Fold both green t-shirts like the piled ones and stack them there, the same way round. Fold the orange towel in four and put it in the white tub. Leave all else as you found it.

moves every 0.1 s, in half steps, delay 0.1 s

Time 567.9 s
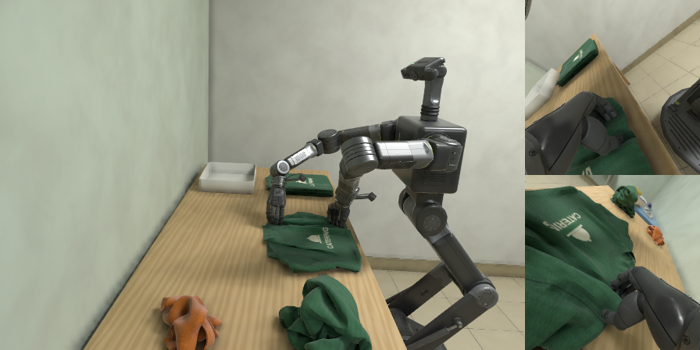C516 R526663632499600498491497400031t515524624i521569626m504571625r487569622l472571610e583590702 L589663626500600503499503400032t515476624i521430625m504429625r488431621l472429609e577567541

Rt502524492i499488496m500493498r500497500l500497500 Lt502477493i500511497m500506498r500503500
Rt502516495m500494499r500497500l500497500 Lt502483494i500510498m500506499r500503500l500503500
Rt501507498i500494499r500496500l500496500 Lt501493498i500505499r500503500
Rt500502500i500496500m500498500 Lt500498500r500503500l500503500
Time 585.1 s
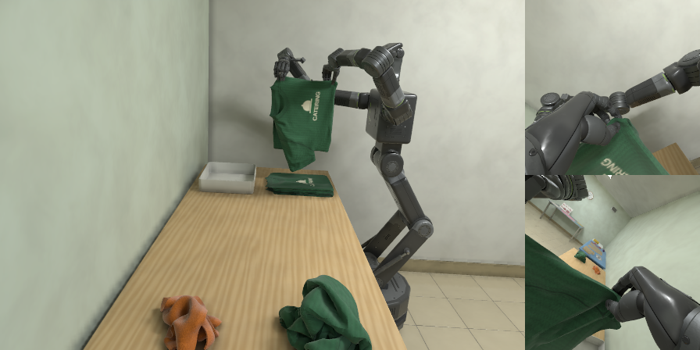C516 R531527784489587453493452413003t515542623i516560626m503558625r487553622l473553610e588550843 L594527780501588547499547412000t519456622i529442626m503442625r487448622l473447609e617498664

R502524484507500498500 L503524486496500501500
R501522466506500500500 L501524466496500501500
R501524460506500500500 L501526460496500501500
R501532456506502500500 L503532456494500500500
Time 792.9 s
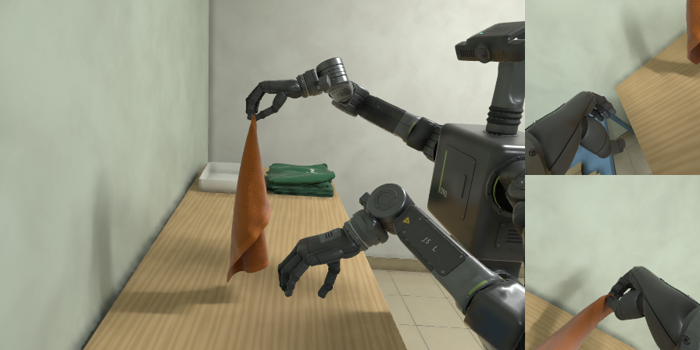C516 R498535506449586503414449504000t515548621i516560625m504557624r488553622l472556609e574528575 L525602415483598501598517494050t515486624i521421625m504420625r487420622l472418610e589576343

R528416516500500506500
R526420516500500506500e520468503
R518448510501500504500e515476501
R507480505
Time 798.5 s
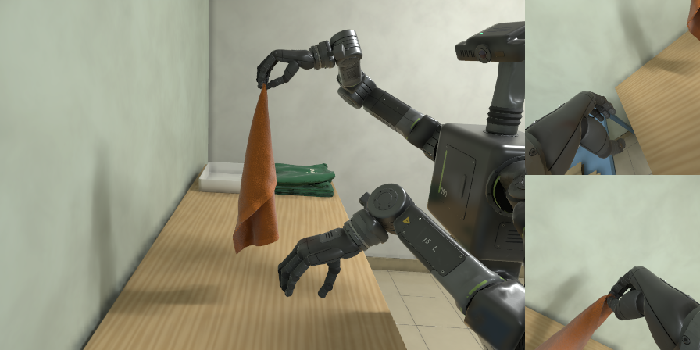C516 R503517509444583502417444504000t515548621i516560625m504557624r488553622l472556609e578521576 L525602415483598501598517494050t515486624i521421625m504420625r487420622l472418610e589576343

hold
hold
hold
hold
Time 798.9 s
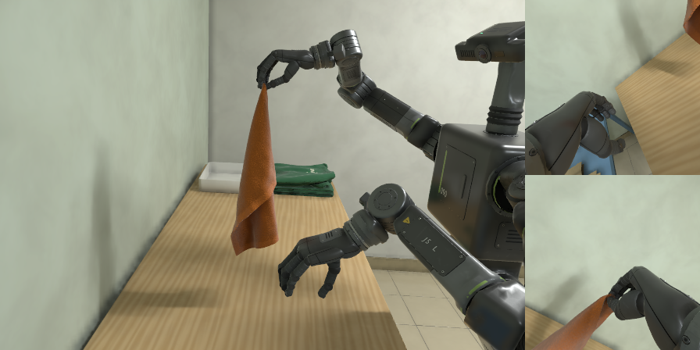C516 R503517509444583502417444504000t515548621i516560625m504557624r488553622l472556609e578521576 L525602415483598501598517494050t515486624i521421625m504420625r487420622l472418610e589576343

hold
hold
hold
hold
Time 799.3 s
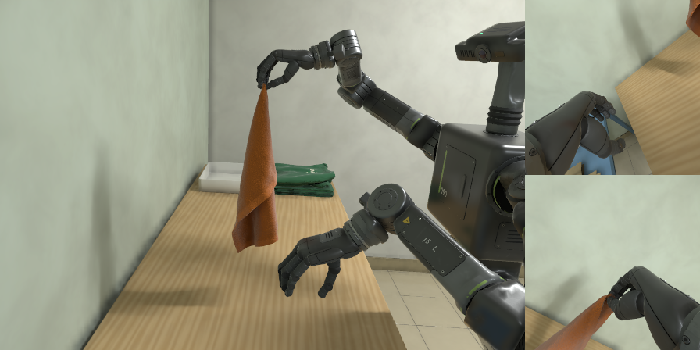C516 R503517509444583502417444504000t515548621i516560625m504557624r488553622l472556609e578521576 L525602415483598501598517494050t515486624i521421625m504420625r487420622l472418610e589576343

hold
hold
hold
hold
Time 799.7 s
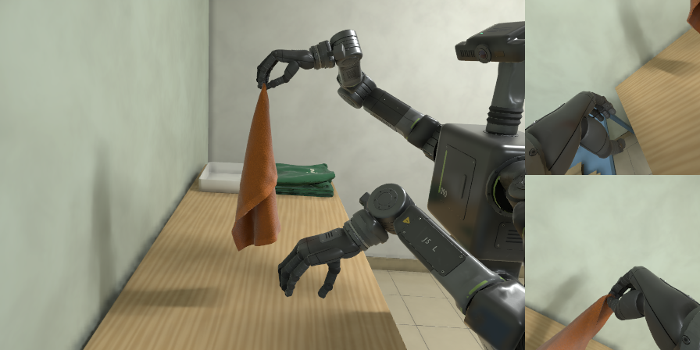C516 R503517509444583502417444504000t515548621i516560625m504557624r488553622l472556609e578521576 L525602415483598501598517494050t515486624i521421625m504420625r487420622l472418610e589576343

hold
hold
hold
hold
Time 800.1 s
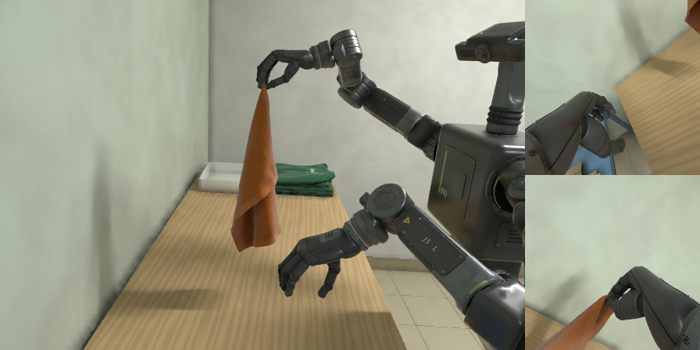C516 R503517509444583502417444504000t515548621i516560625m504557624r488553622l472556609e578521576 L525602415483598501598517494050t515486624i521421625m504420625r487420622l472418610e589576343

hold
hold
hold
hold
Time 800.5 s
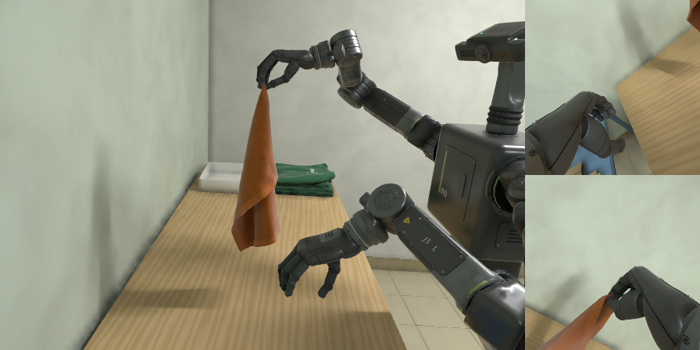C516 R503517509444583502417444504000t515548621i516560625m504557624r488553622l472556609e578521576 L525602415483598501598517494050t515486624i521421625m504420625r487420622l472418610e589576343

hold
hold
hold
hold
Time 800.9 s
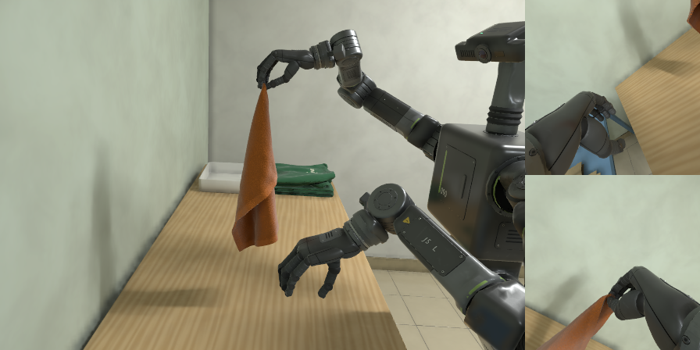C516 R503517509444583502417444504000t515548621i516560625m504557624r488553622l472556609e578521576 L525602415483598501598517494050t515486624i521421625m504420625r487420622l472418610e589576343

hold
hold
hold
hold
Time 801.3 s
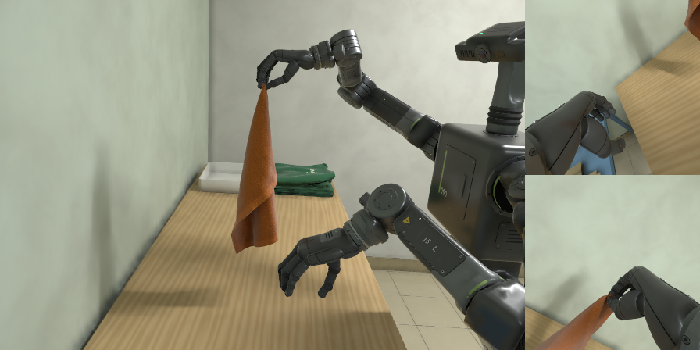C516 R503517509444583502417444504000t515548621i516560625m504557624r488553622l472556609e578521576 L525602415483598501598517494050t515486624i521421625m504420625r487420622l472418610e589576343

hold
hold
hold
hold
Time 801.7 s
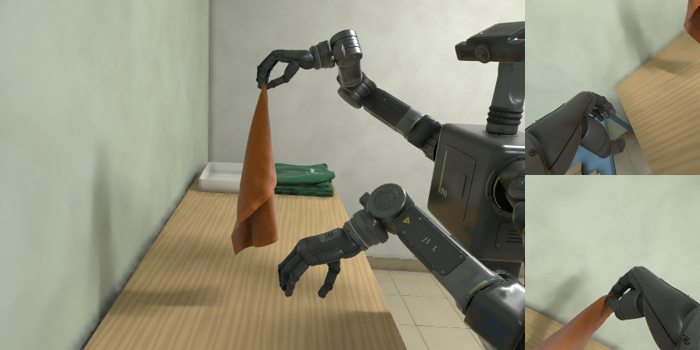C516 R503517509444583502417444504000t515548621i516560625m504557624r488553622l472556609e578521576 L525602415483598501598517494050t515486624i521421625m504420625r487420622l472418610e589576343

hold
hold
hold
hold
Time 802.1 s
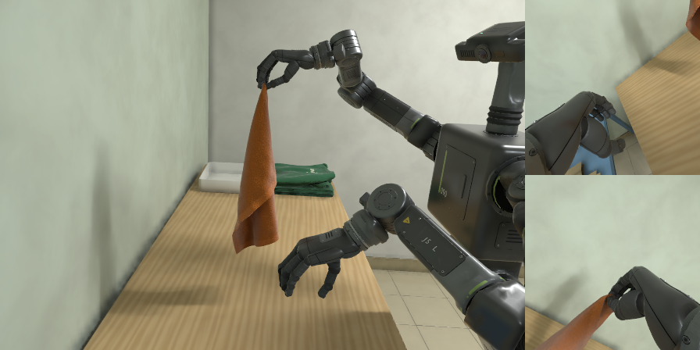C516 R503517509444583502417444504000t515548621i516560625m504557624r488553622l472556609e578521576 L525602415483598501598517494050t515486624i521421625m504420625r487420622l472418610e589576343

hold
hold
hold
hold
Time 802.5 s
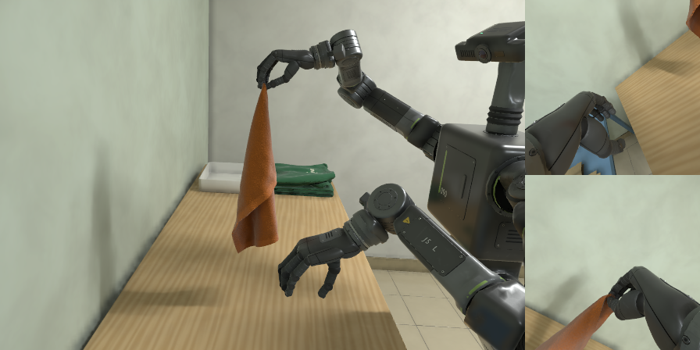C516 R503517509444583502417444504000t515548621i516560625m504557624r488553622l472556609e578521576 L525602415483598501598517494050t515486624i521421625m504420625r487420622l472418610e589576343

hold
hold
hold
hold
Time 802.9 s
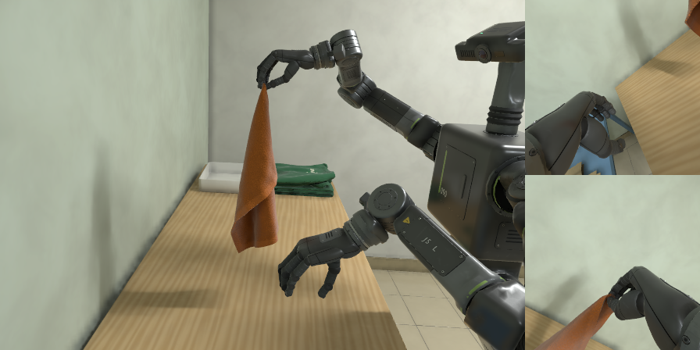C516 R503517509444583502417444504000t515548621i516560625m504557624r488553622l472556609e578521576 L525602415483598501598517494050t515486624i521421625m504420625r487420622l472418610e589576343

hold
hold
hold
hold
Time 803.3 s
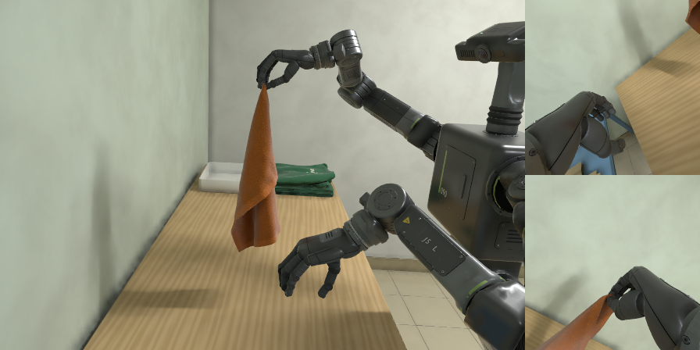C516 R503517509444583502417444504000t515548621i516560625m504557624r488553622l472556609e578521576 L525602415483598501598517494050t515486624i521421625m504420625r487420622l472418610e589576343

hold
hold
hold
R508500496500488500500 L499504508505504493500i500501500m500501500l500501499
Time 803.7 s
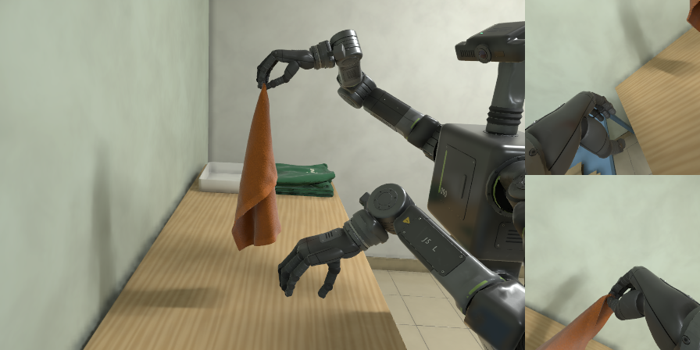C516 R503517509444583502417444504000t515548621i516560625m504557624r488553622l472556609e578521576 L525602415483598501598517494050t515486624i521421625m504420625r487420622l472418610e589576343

R514502490500476500500 L497512516508508484500t500499500r500501500
R519504490501468498500 L496514522510510482500
R519504488501468498500 L496512524512510483500
R517506487498468499500 L496508524512508483500
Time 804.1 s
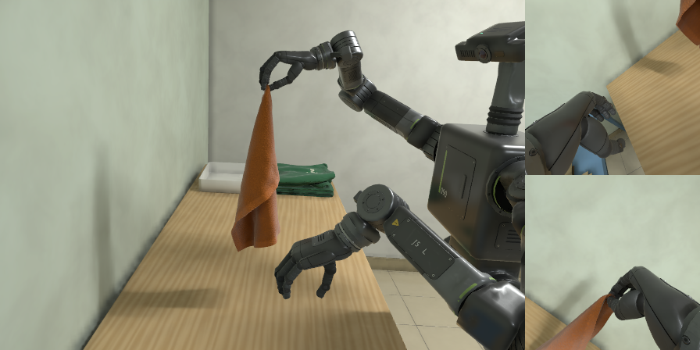C516 R506518507445583493417445489000t515548621i516560625m504557624r488553622l472556609e580524579 L524605419493599508599508489049t515485624i521421625m504421625r487421622l472419609e588577344

R517506487498468499500 L496506522514508484500t500499500r500501500l500501500
R517506487500468500500 L498504523516510484500i500501500m500501500
R518504485501468498500 L498502523516510484500r500501500
R517506487501468498500e510516514 L498500525516508484500t500495500i500503500m500502500
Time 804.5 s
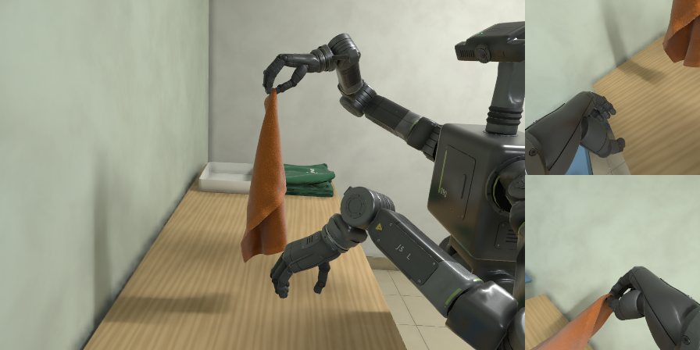C516 R509520503448584481422445471000t515548621i516560625m504557624r488553622l472556609e582529584 L524606424506598518598497483047t515484624i521422625m504422625r488422622l472420609e586578345

R515506486501468498500e511510512 L495498526517508487500t500499500i500501500m500501500r500501500l500501500
R515506486500470500500e506512508 L495494526519508488500t500495500i500503500m500502500
R515504486500470500500 L496492524519508488500t500501500i500501500m500501500r500501500
R517504487500468500500 L496490524519508488500
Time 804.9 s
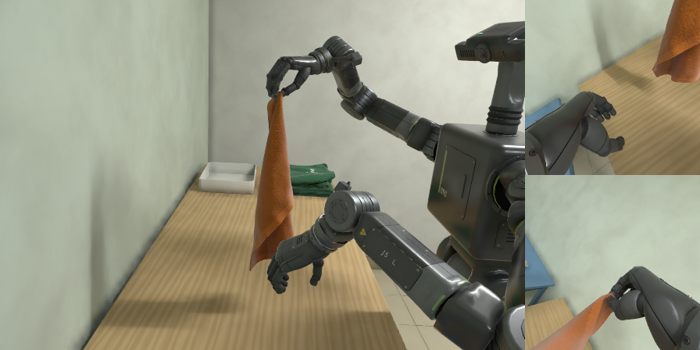C516 R512522500455584471430446454000t515548621i516560625m504556624r488553622l472556609e584531586 L523606430518594530597490476042t515481625i521424625m504424625r488422622l472421609e583580347

R518504485501468498500 L496488524519508488500r500501500l500501500
R516504484501468498500 L493484525521508488500
R516506484500468500500 L491482525522506491500t500499500m500501500r500501500
R515506486500468500500 L492480523524506492500t500499500
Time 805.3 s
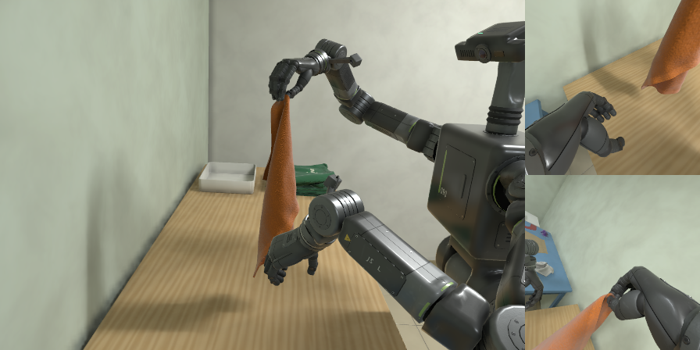C516 R515523496463585462442447438000t516548621i516560625m504556624r488553622l472556609e583535586 L522603435528587542594485469043t515482625i521425625m504424625r488423622l472421609e581582350

R518504485501468498500 L494478523524506492500i500501500r500501500l500501500
R516504484501470498500 L491476520522504491500
R516506484500470500500 L489474519524504492500t500499500r500501500
R516506484500468500500 L487472519525504494500m500501500
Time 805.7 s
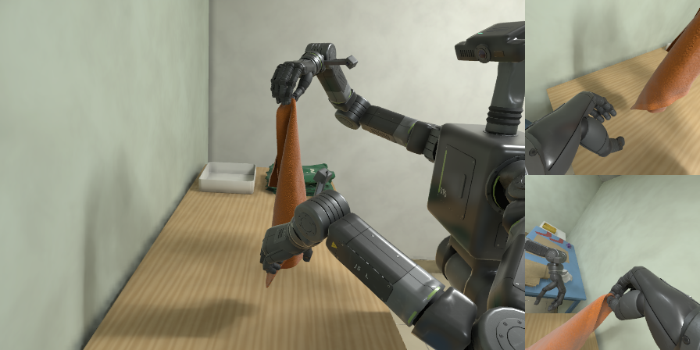C516 R519524493473585455457447427000t516548621i516560625m504556624r488553622l472556609e579539585 L520598441535576554591485462042t515482625i521425625m504425625r488424622l472422609e579584353

R516506484501468498500 L487470519525502494500i500501500r500501500l500501500
R516506484503468499500 L485468518525502494500
R516504484502468501500 L484466516525502494500t500499500r500501500
R517504483500470500500e478504478 L483466513525500494500m500501500
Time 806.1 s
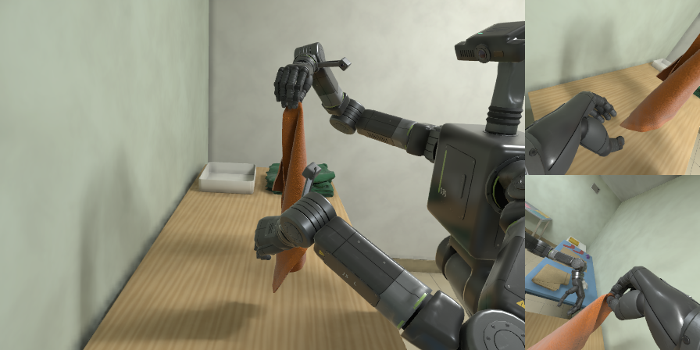C516 R522526489485586451475448418000t516548621i516560625m504556624r488553622l472556609e574543581 L517592445540563567590488458040t515481625i521426625m504426625r488425622l472423609e577587356

R517506483501470498500e477504475 L481464510525500494500m500501500r500501500l501501501
R516506484503468499500 L480464510527500497500t500499500
R514506484502468501500 L478462507527498497500i500501500r500501500
R514506484500468500500 L477464505527498495500t500499500l500501500
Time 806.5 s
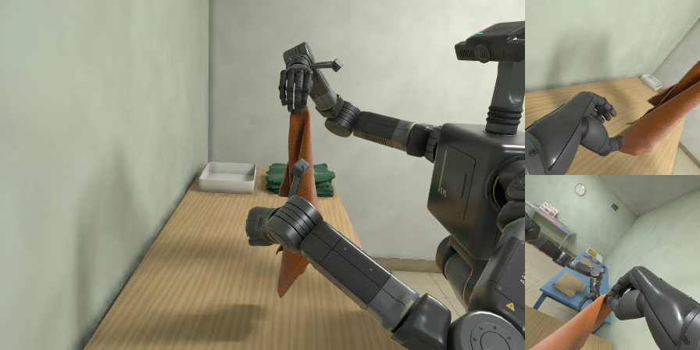C516 R525528486497586449494449414000t516548621i516560625m504556624r488553622l472556609e569545575 L512584448542548577589493456039t515480625i521426625m504427625r488426622l473424610e575590359

R515504482500470500500 L476462502527496495500r500501500
R517504483502470501500 L474460502527496497500t500499500i500501500m500501500l500501500
R516504484502472501500l500499500 L477462500527496497500
R512502491500482500500 L485476499
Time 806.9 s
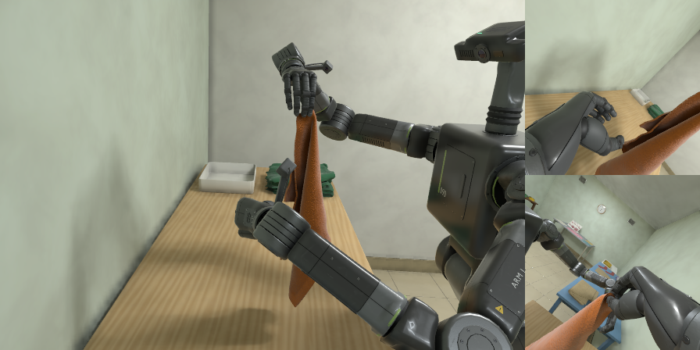C516 R528529482508586450514450415000t516548621i516560625m504555624r488553622l472556609e564546568 L506576448541531586590499457037t515479625i521428625m504427625r488427622l473425610e573593364

R505500498500492500500 L496492501506498500500
R504498501 L502496501
hold
hold
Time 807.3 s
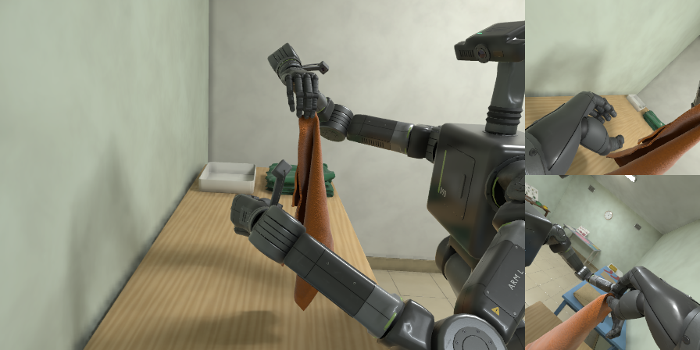C516 R529530481511586451519450416000t516548621i516560625m504555624r488553622l472555609e562547565 L505574448540526588591500458036t515479625i521428625m504428625r488427622l473425610e573594365

hold
hold
R500498500
hold
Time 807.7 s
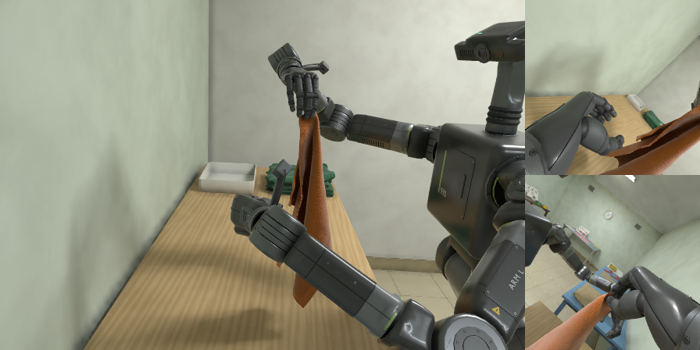C516 R529530481511586451519450416000t516548621i516560625m504555624r488553622l472555609e562547565 L505574448540526588591500458036t515479625i521428625m504428625r488427622l473425610e573594365

hold
hold
hold
R504498501 B500496500
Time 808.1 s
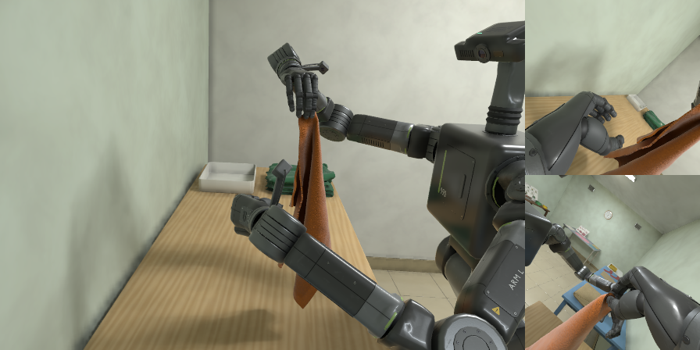C516 R529530481511586451519450416000t516548621i516560625m504555624r488553622l472555609e562547565 L505574448540526588591500458036t515479625i521428625m504428625r488427622l473425610e573594365

B499488500
B497477501
B496468501
L506496513 B495459501
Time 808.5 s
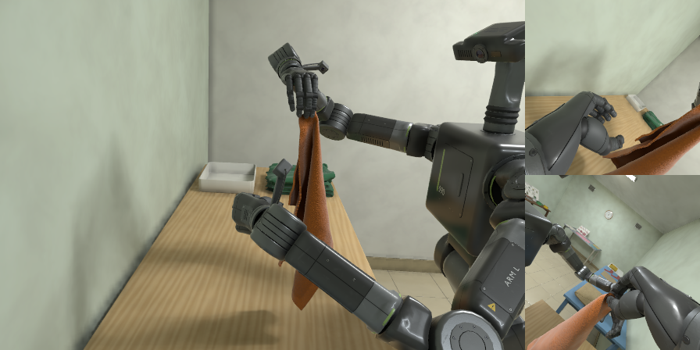C516 R529530486511587451519450415000t516548621i516560625m504555624r488553622l472555609e562547570 L506574453540525588591500459036t515479625i521428625m504428625r488427622l473425610e574594370

B495452500
B494446501
B494442501
B493440501
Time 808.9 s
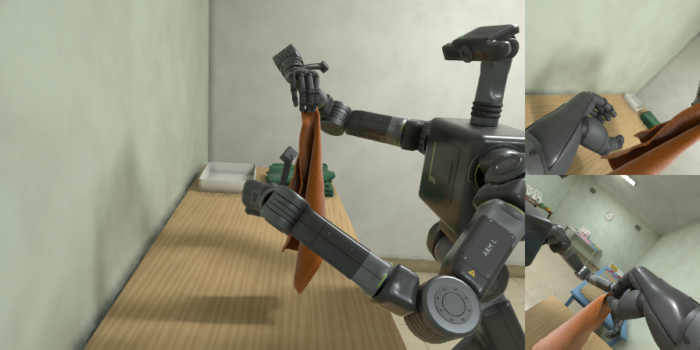C516 R533530509511586451519450416000t516548621i516560625m504555624r488553622l472555609e566547590 L510574476540526588591500459036t515479625i521428625m504428625r488427622l473425610e577594391

B493438501
B493437501
B494438501
B494441501
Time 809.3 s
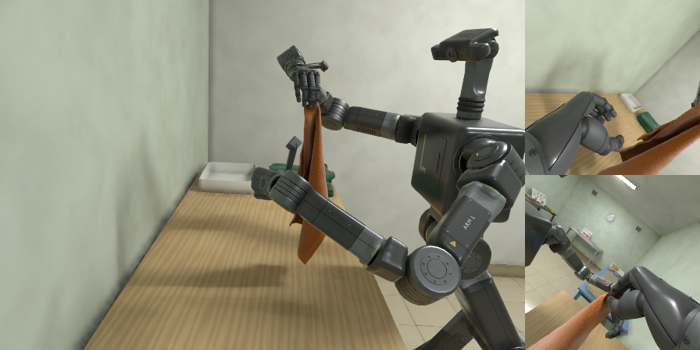C516 R537530532511587451519450416000t516548621i516560625m504555624r488553622l472555609e570547616 L514574499540526588591500459036t515479625i521428625m504428625r488427622l473425610e582594417

B494447501
B494452501
B496460501
B497468501
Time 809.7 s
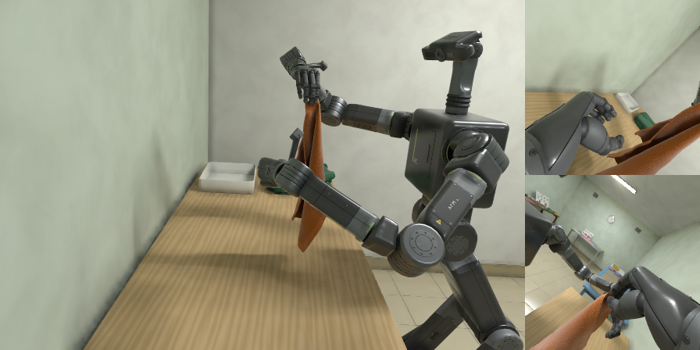C516 R541530559511586451519449416000t516548621i516560625m504555624r488553622l472555609e573547640 L518574526539526588591500459036t515479625i521428625m504428625r488427622l473425610e586594441

B497477500
B498486500
hold
hold
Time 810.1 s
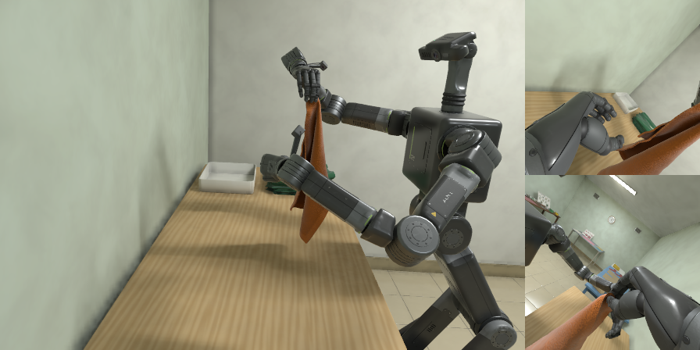C516 R543530568511586451519450416000t516548621i516560625m504555624r488553622l472555609e574547651 L519574534539526588591500459036t515479625i521428625m504428625r488427622l473425610e588594452

hold
hold
hold
hold
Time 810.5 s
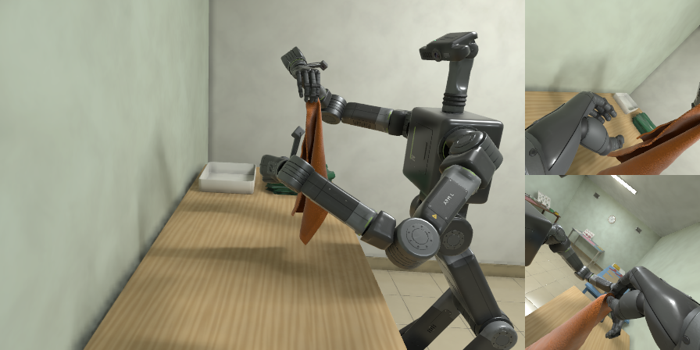C516 R542530566511587451520450416000t516548621i516560625m504555624r488553622l472555609e575547651 L519574533539526588591500459036t515479625i521428625m504428625r488427622l473425610e588594451

hold
hold
hold
hold
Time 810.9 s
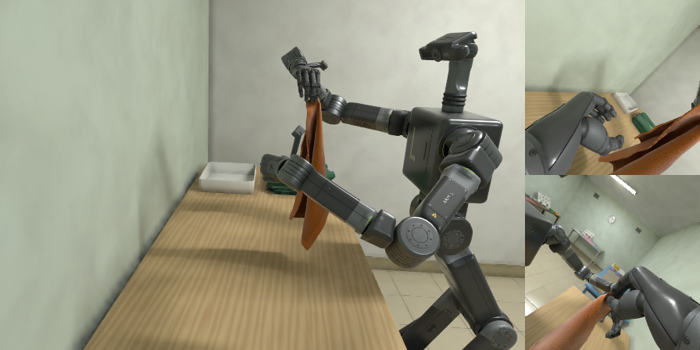C516 R543530567511586451519450416000t516548621i516560625m504555624r488553622l472555609e575547651 L519574534539526588591500459036t515479625i521428625m504428625r488427622l473425610e588594452

hold
hold
hold
hold
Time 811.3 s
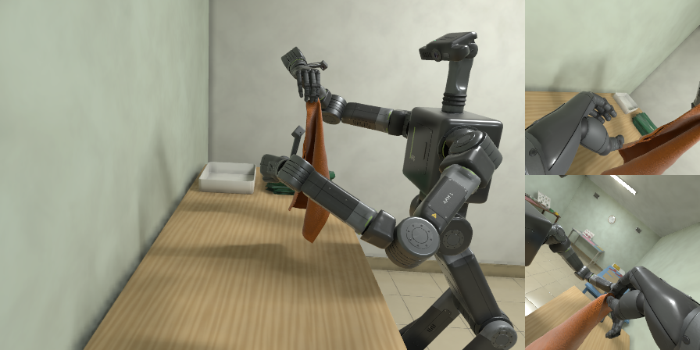C516 R543530567511586451519450416000t516548621i516560625m504555624r488553622l472555609e575547651 L519574533539526588591500459036t515479625i521428625m504428625r488427622l473425610e588594452

hold
hold
hold
hold
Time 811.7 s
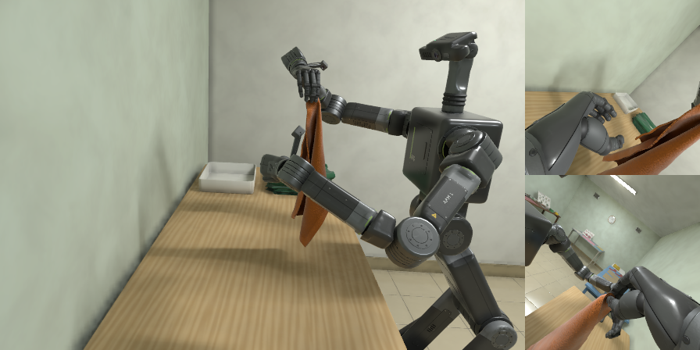C516 R543530566511586451519450416000t516548621i516560625m504555624r488553622l472555609e575547651 L519574533539526588591500459036t515479625i521428625m504428625r488427622l473425610e588594452

hold
hold
hold
hold
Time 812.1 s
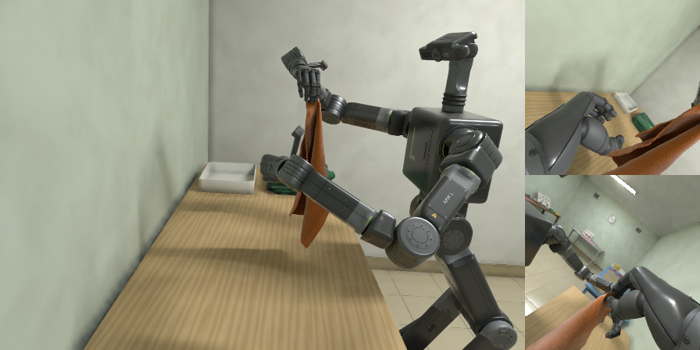C516 R543530566511586451519450416000t516548621i516560625m504555624r488553622l472555609e575547651 L519574533539526588591500459036t515479625i521428625m504428625r488427622l473425610e588594452

hold
hold
hold
hold
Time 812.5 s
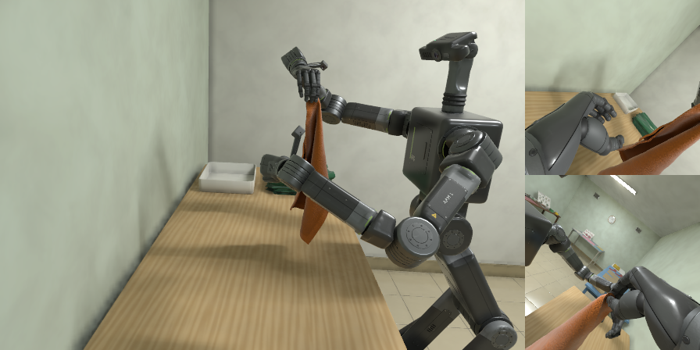C516 R543530566511586451519450416000t516548621i516560625m504555624r488553622l472555609e575547651 L519574533539526588591500459036t515479625i521428625m504428625r488427622l473425610e588594452

hold
hold
hold
hold
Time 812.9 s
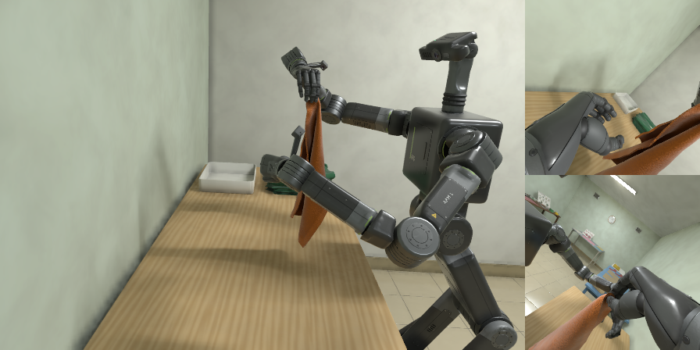C516 R543530566511586451519450416000t516548621i516560625m504555624r488553622l472555609e575547651 L519574533539526588591500459036t515479625i521428625m504428625r488427622l473425610e588594452

hold
hold
hold
hold
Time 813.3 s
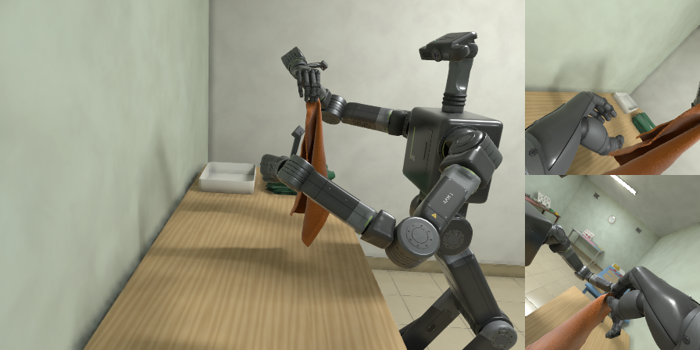C516 R543530566511586451519450416000t516548621i516560625m504555624r488553622l472555609e575547651 L519574533539526588591500459036t515479625i521428625m504428625r488427622l473425610e588594452

hold
hold
hold
hold
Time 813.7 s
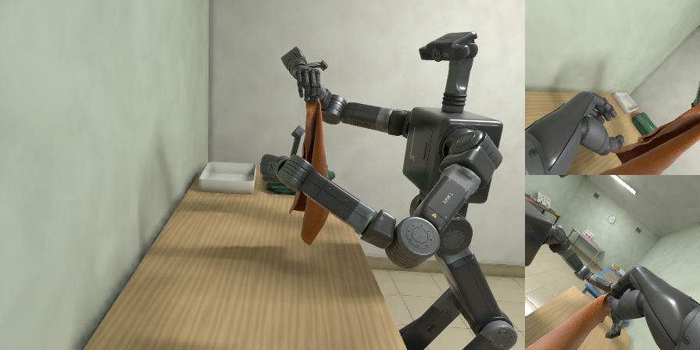C516 R543530567511586451519450416000t516548621i516560625m504555624r488553622l472555609e575547651 L519574533539526588591500459036t515479625i521428625m504428625r488427622l473425610e588594452

hold
hold
hold
hold
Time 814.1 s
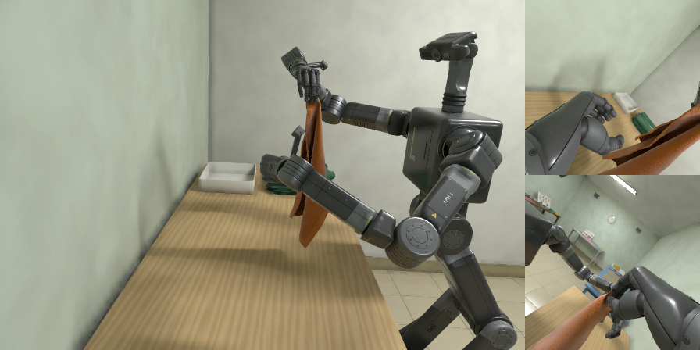C516 R543530566511586451519450416000t516548621i516560625m504555624r488553622l472555609e575547651 L519574533539526588591500459036t515479625i521428625m504428625r488427622l473425610e588594452

hold
hold
hold
hold
